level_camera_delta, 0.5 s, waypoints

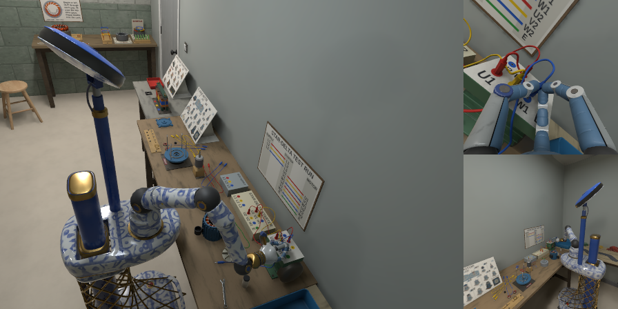R 374 1114 858, 82 15 56, 58 -18 -80, 4, tips 0 -11 144, 6 7 143, -5 8 143. Base. Camera 1302, 7 59 80, 99 -11 0

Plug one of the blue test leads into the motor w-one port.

R500502500499500501496t500515491i485487487m515487487 B500500500
